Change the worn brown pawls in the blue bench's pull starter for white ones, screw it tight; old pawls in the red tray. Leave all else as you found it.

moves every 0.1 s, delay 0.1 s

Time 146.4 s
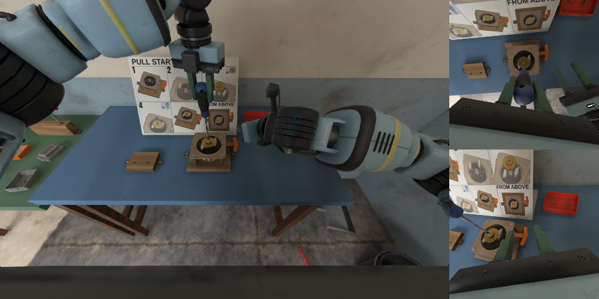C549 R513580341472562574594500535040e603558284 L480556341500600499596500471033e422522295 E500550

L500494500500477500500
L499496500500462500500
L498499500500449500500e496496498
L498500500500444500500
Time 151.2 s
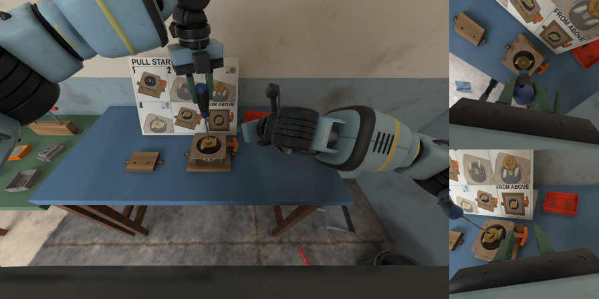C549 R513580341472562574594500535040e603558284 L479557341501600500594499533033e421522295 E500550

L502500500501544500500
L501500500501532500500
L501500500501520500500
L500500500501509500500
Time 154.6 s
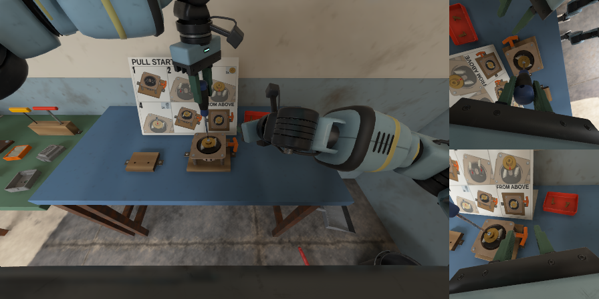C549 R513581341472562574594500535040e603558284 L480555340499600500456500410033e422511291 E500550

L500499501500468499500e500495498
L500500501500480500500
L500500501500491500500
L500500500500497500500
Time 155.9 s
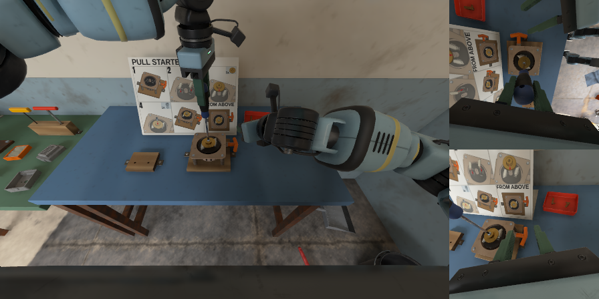C549 R513581341472562574594500535040e603558284 L480557340500600500475500403033e422511291 E500550

L499499498500555500500e497505501
L498500499500555500500
L498500499500555501500
L498501500500554501500e500505502
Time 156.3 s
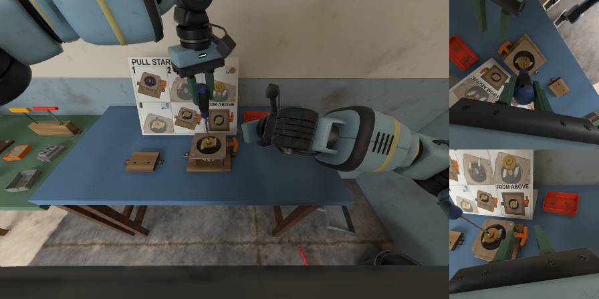C549 R513581341472562573594500535040e602558284 L480557340500600500413500450033e421514292 E500550

L498501500500555501500
L498501500500555501500
L497501501500555501500e499505501
L497501501500555501500
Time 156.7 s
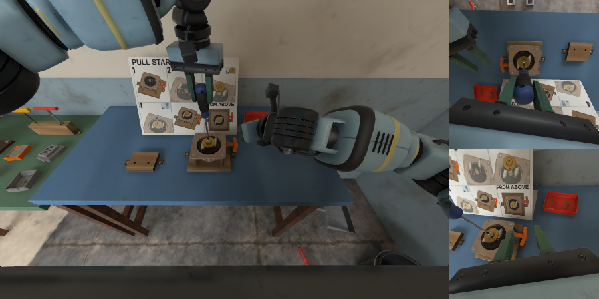C549 R513581341472562574594500535040e602558284 L479557340500600500404500529033e420517293 E500550

L498501501500555501500
L499501502500555501500e502504501
L499501502500554501500
L499501502501555501500
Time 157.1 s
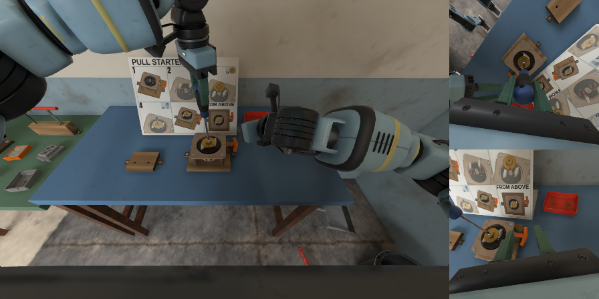C549 R513581341472562574594500535040e603558284 L479557340501600500456501590033e420519294 E500550

L499501502501555501500e502502501
L500501502501555501500
L500501502501555501500
L501500502501555501500e502503500
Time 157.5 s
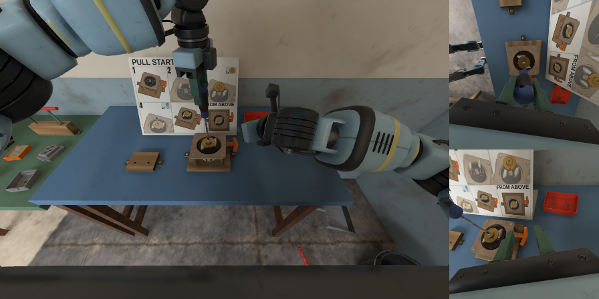C549 R513581341472562574594500535040e602558284 L479557341501600500535500594033e420520294 E500550

L501500502501555501500
L501500501501555500500
L501500501501554500500e501501500
L501500500501549500500
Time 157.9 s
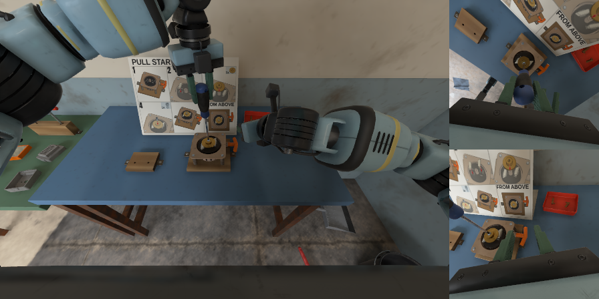C549 R513580341472562574594500535040e602558284 L479557341500600499592500538033e422522295 E500550

L501500500501541500500
L501500500501529500500
L501500500501518500500
L501500500501508500500
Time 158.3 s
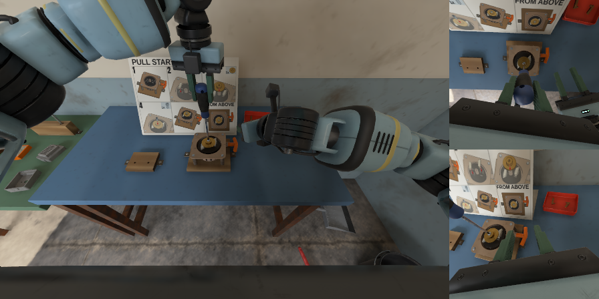C549 R513580341472562574594500535040e602558284 L480557341500600499598500479033e422523295 E500550

hold
L500500501500500500500
hold
hold
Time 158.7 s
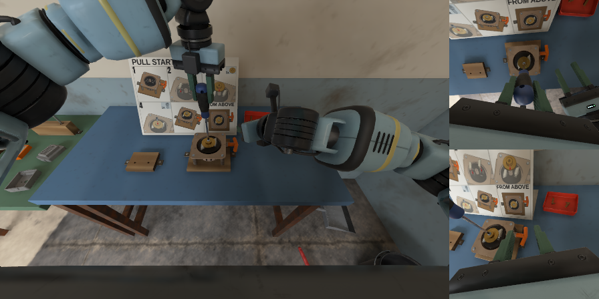C549 R513580341472562574594500535040e603558284 L480557341500600499596500472033e423523295 E500550

L500498500501500500500
L500496500501498500500
L499494500501487500500
L499495500500473500500e499493498
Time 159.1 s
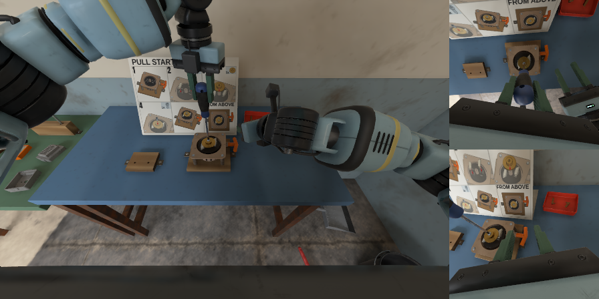C549 R513581341472562574594500535040e603558284 L480556341500600500596500473033e423523295 E500550

L499497500500458500500e500494499
L498499500500447500500
L498500500499444500500e497497498
L498500499499443500500
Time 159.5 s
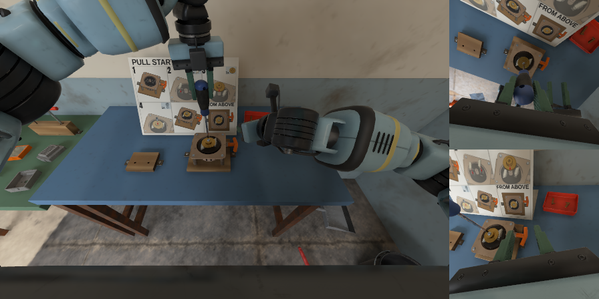C549 R513581341472562574594500535040e602558284 L479555341500600501595500530033e422521295 E500550

L499499499500442500500
L499500498500442500500e497495498
L499500498499443500500
L499499498499442500500
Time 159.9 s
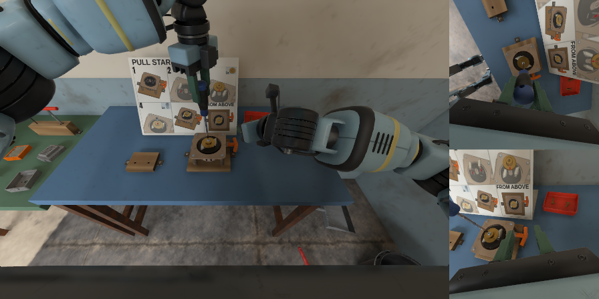C549 R513581341472562573594500535040e603558284 L479555341500600501540499592033e421519294 E500550

L500499498499442500500e499494498
L500500498500443500500
L501500498500442500500
L501500499500442500500e500494498
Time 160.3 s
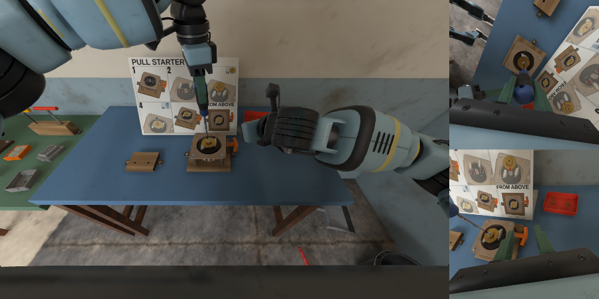C549 R513580341472562574594500535040e603558284 L479555340500600500457500590033e420517293 E500550

L501499499499442500500
L502499499499442500500
L502500499500442500500e501494498
L502499500500442500500
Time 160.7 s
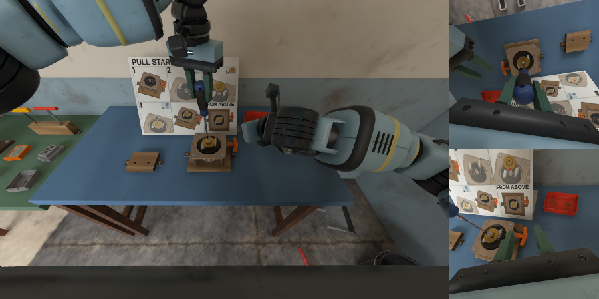C549 R513581341472562574594500535040e603558284 L479555340500600500404500526033e421515293 E500550

L502499500500443500500e501491496
L502500501500442500500
L502500501500442500500
L501500501500443499500e502493498
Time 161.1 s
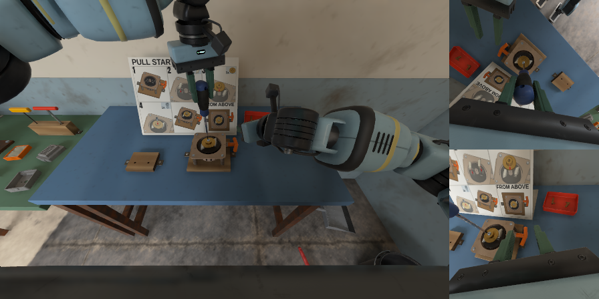C549 R513581341472562574594500535040e603558284 L480555340499600500417500444033e422512292 E500550

L501499501500448500500
L500499501500456500500
L500500501500469500500
L500500501500480500500
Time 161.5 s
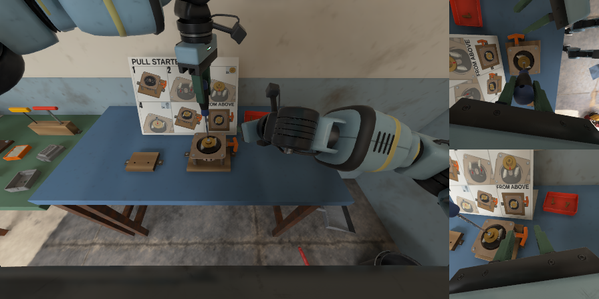C549 R513580341472562574594500535040e603558284 L480555340500600500479500402033e423510291 E500550

L500499501500490500500
L500499500
hold
hold
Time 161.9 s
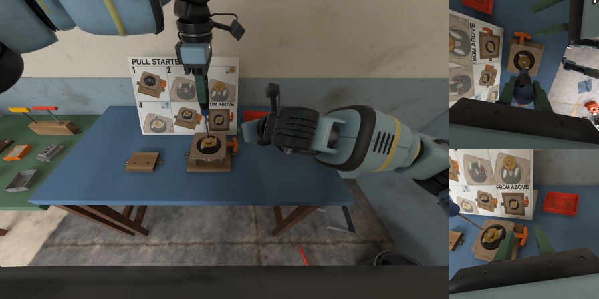C549 R513580341472562574594500535040e602558284 L480555340500600500498500400033e423509291 E500550

L500501500
L500503500500501500500
L500505500500505500500e500499500
L500505499500512500500
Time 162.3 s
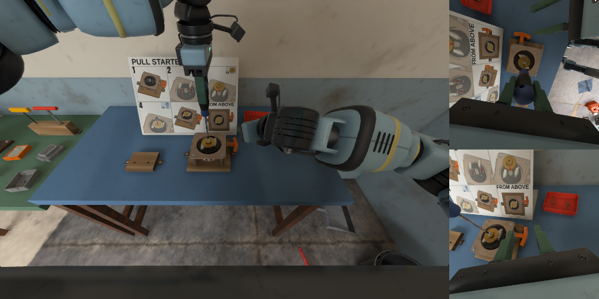C549 R513580341472562574594500535040e603558284 L480556340500600500496500400033e423510291 E500550

L500503498500529500500
L499501498500545500500
L499500498500552500500e497506502
L499501499500555500500
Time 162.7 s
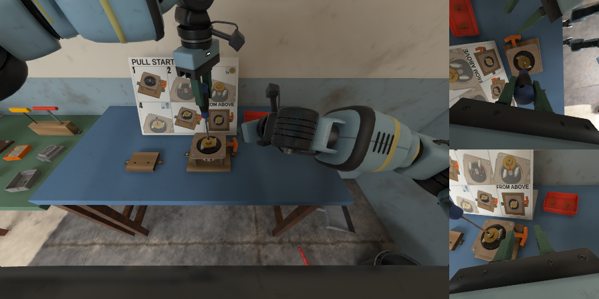C549 R513581341472562574594500535040e602558284 L480557340500600500449500414033e422511292 E500550

L499501499499555500500
L498500499499555501500e499505501
L498500499500555500500
L497501499500555500500
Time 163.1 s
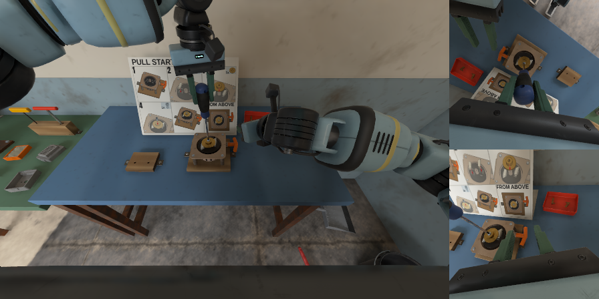C549 R513581341472562573594500535040e602558284 L480557339500600500402500479033e421514292 E500550

L497501500500555501500e500505502
L498500500500554501500
L498500501500554501500
L498500501500555501500e501503501
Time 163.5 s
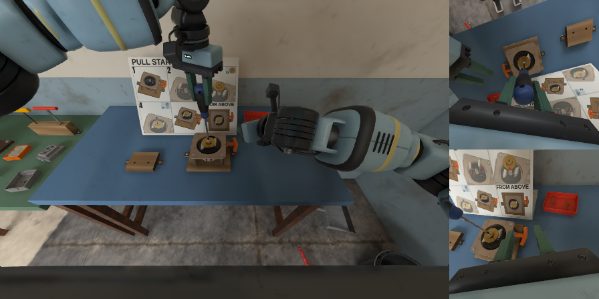C549 R513581341472562574594500535040e602558284 L479557340501600501418500557033e419517293 E500550

L498500501500555501500
L499500501500555501500
L499500502500555501500
L499500502501556501500e502503501
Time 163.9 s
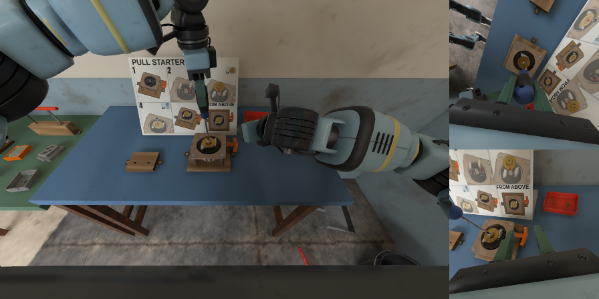C549 R513581341472562574594500535040e602558284 L479557340501600500485500599033e419519294 E500550

L500500502501555501500
L500500502501555501500
L501500502501555501500e503500500
L501500501501555501500
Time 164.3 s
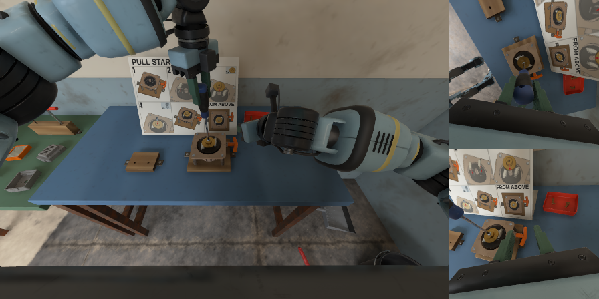C549 R513581341472562574594500535040e602558284 L479557341501600499562500578033e421521295 E500550

L501500501501555500500
L501500501501554500500
L502500501501548500500e502500500
L502500500501541500500
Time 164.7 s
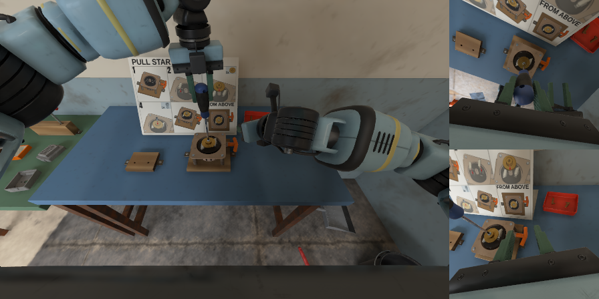C549 R513580341472562574594500535040e603558284 L479557341501600499599500510033e422523295 E500550

L501500500501530500500
L501500500501519500500
L500500500501509500500
hold
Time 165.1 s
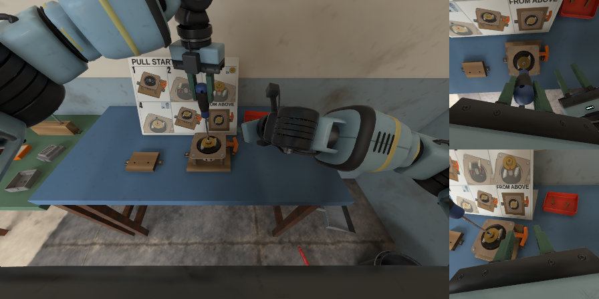C549 R513580341472562574594500535040e603558284 L480557341500600499596500472033e422523295 E500550

hold
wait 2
L500498501
L500496501500498500500
L500494501501485500500
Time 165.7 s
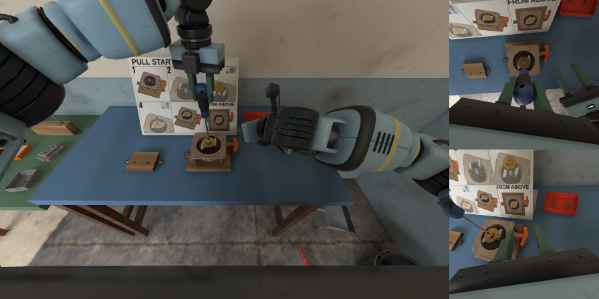C549 R513580341472562574594500535040e603558284 L480557341500600499596500472033e422523295 E500550

L499493500501470500500
L498497499500456500500e498496499
L498499500499448500500
L498500500499444500500e498494498
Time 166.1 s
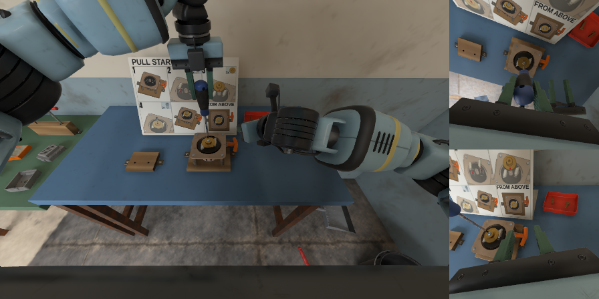C549 R513580341472562574594500535040e603558284 L479555341500600500598500521033e422522295 E500550

L498501499499442500500
L498499498500442500500
L499499498500444500500e498496499
L499500498499443500500
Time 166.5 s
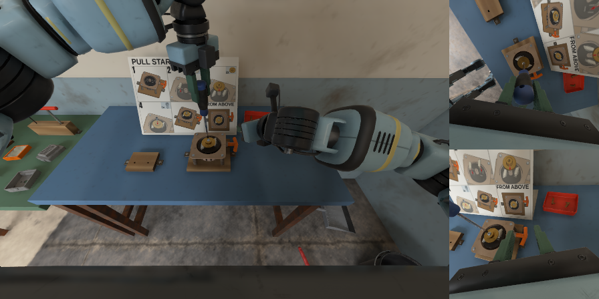C549 R513580341472562574594500535040e603558284 L479555341500600501548499588033e421520294 E500550

L500500498499443500500e499494498
L500500498499442500500
L500499498500442500500
L501500498500442500500e499494498
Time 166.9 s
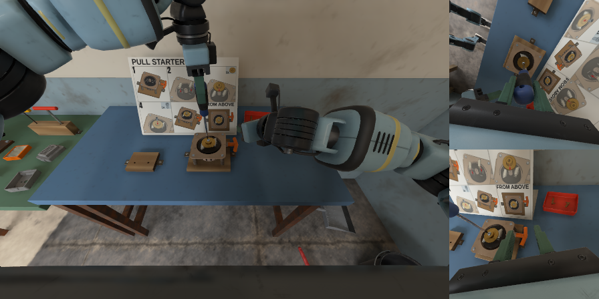C549 R513580341472562574594500535040e602558284 L478555340500600500466500594033e420518294 E500550

L501499498499443500500
L501499498499443500500e501493498
L502500499500443500500
L502500500500443500500e502493498
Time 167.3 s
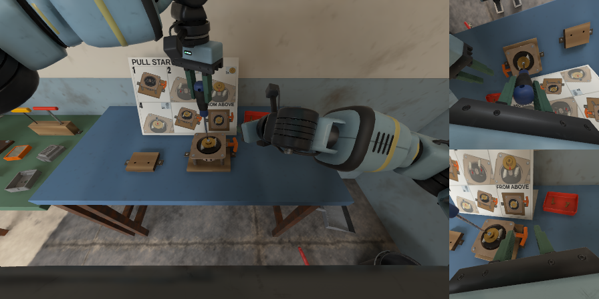C549 R513581341472562574594500535040e603558284 L479555339500600500407500536033e420516293 E500550

L502500500500443500500
L502499500500443500500
L502499500500443499500e503491498
L502500501500443499500
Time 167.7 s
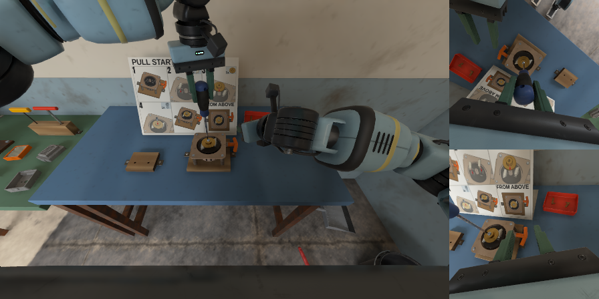C549 R513581341472562574594500535040e603558284 L480555339500600500411500454033e421513292 E500550

L501500502500443500500
L501500502499445500500e504494498
L501500502500450500500
L500503501500467500500
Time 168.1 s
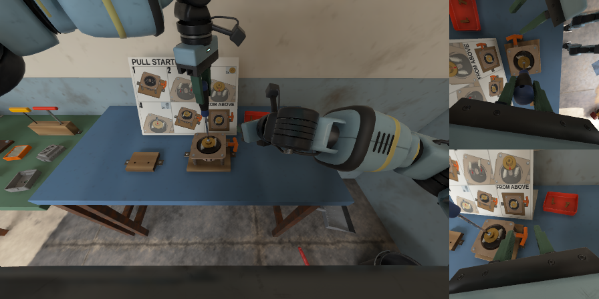C549 R513580341472562574594500535040e603558284 L480555340500600500474500403033e422510291 E500550

L500505500500488500500
L500504499500514500500
L500502499500535500500e498504501
L499501498500548500500
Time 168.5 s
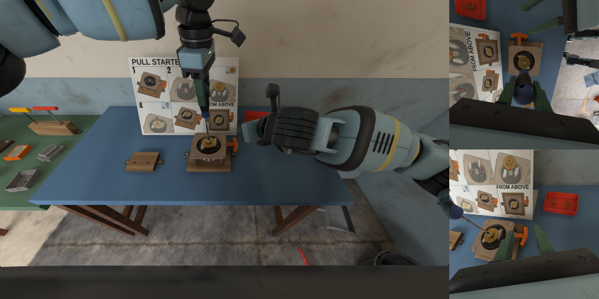C549 R513580341472562574594500535040e603558284 L481557340500600500478500403033e422510291 E500550

L499501498500554500500
L498501498500551500500e497505502
L498501499499544500500
L499501499499531500500
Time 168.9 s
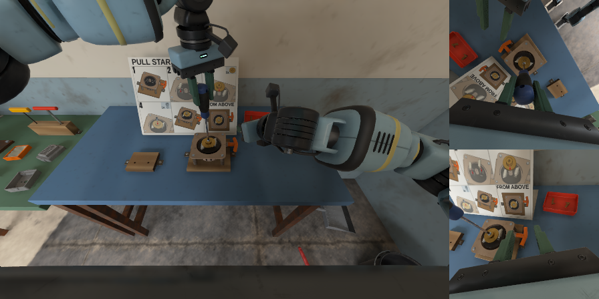C549 R513580341472562574594500535040e603558284 L480557339500600501417501444033e421513292 E500550

L499501499500519501500
L499501499499509501500
hold
hold
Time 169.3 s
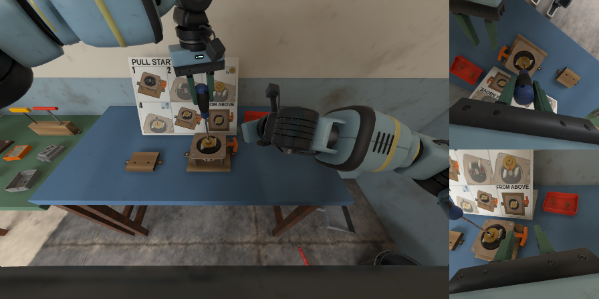C549 R513581341472562574594500535040e602558284 L480557340500600500406501466033e420514292 E500550

hold
L500501499499504501500
L499501499499510501500
L499501499500520501500
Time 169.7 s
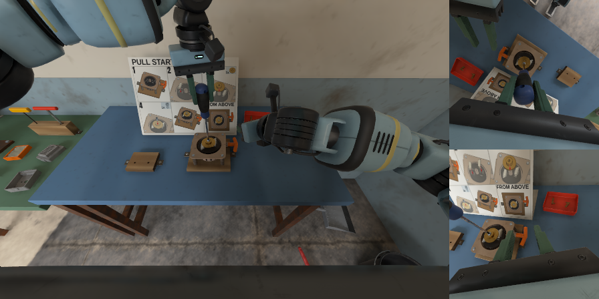C549 R513581341472562574594500535040e602558284 L480557339500600501405500470033e420514292 E500550

L498501499500529500500e499501501
L498501500499538501500
L498501501499543501500
L498500500499540501500
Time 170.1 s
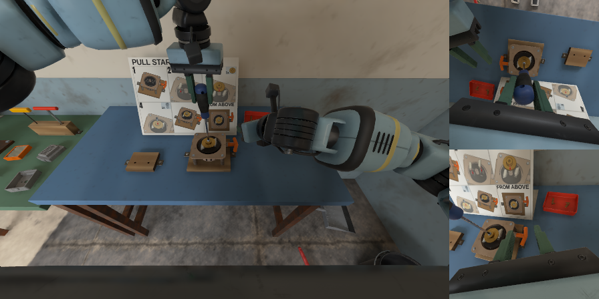C549 R513581341472562574594500535040e603558284 L479557339500600501402500518033e420515293 E500550

L498500500500534501500e500500500
L498500500500525501500
L499500500500515501500
L499500500500508501500
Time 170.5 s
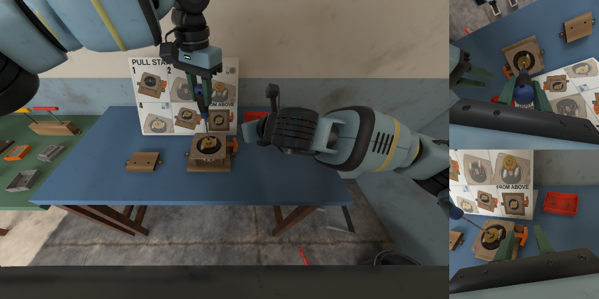C549 R513581341472562574594500535040e602558285 L479557340501600500418501557033e419517293 E500550

hold
hold
L499500500500509501500
L499500500500520501500
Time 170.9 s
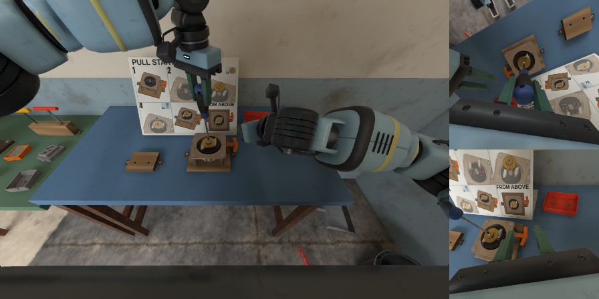C549 R513581341472562574594500535040e602558284 L479557340501600500421501561033e419517293 E500550

L499500501500534501500
L499500501500543501500
L499500501500538501500e502500500
L499500500501528501500
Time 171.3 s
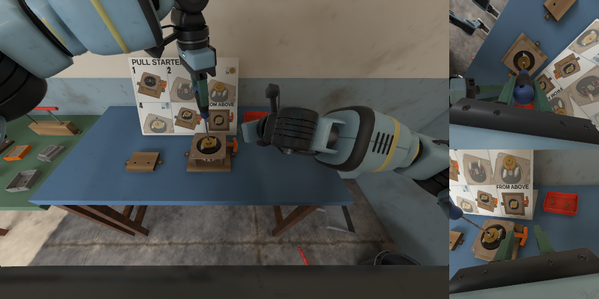C549 R513581341472562574594500535040e602558284 L479557340501600500458501591033e419519294 E500550

L499500500501516501500
hold
hold
hold
L500500500500496501500
